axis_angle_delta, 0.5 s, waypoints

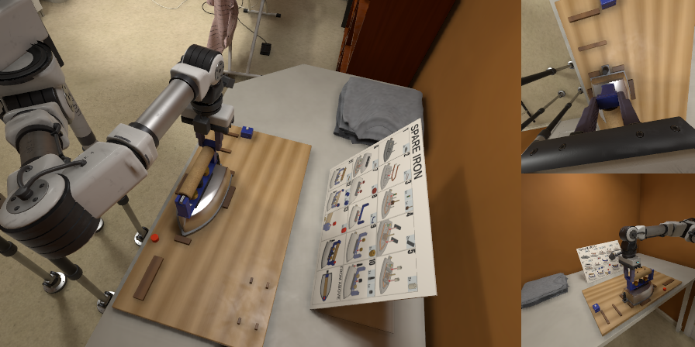R 566 111 163, 0 1 -100, 100 -1 0, 34. Base. Camera 786 -374 752, -10 59 -80, 96 27 7

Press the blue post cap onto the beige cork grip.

position: 0.0 0.1 0.4; rotation: -0.78 -0.58 -0.25 0.2; gripper: 4.6
base: 0.0 0.0 0.0
